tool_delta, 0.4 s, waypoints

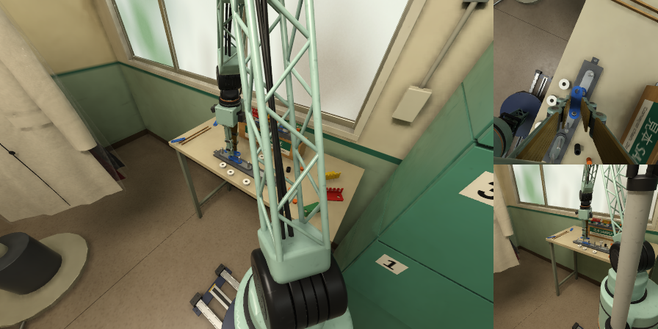R -72 569 732, -2 100 1, 38 0 93, 27. Base. Camera 665, 0 68 74, 100 0 0

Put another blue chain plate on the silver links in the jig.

R389480503500498529488 B500500500
